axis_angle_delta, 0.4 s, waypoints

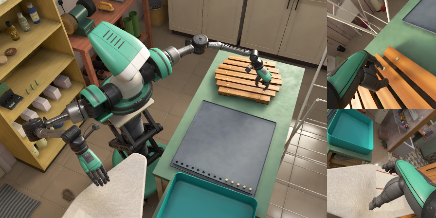R 347 -397 270, 0 0 -100, 100 0 0, 96, tips 15 -12 123, 21 106 124, 4 106 125, -12 107 122, -28 104 102. L 434 705 54, -6 -2 -100, -98 -19 6, 16, tips 15 -26 125, 15 -69 126, 6 -44 74, -10 -40 66, -22 -39 60. Base. Camera 1050 -548 1449, -50 39 -77, 66 75 -6

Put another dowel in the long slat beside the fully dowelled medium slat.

right position: -0.1 0.0 0.1; rotation: 0.69 -0.71 -0.15 0.1; thumb: 0.0 0.0 0.0; index: 0.0 0.0 0.0; middle: 0.0 0.0 0.0; ring: 0.0 0.0 0.0; little: 0.0 0.0 0.0
left position: 3.2 -6.9 3.0; rotation: 0.13 -0.69 -0.71 5.0; gripper: 0.7; thumb: 0.0 -0.4 0.0; index: 0.0 0.5 0.0; middle: 0.0 0.0 0.1; ring: 0.0 0.0 0.0; little: 0.0 0.0 0.0
base: 0.0 0.0 0.0
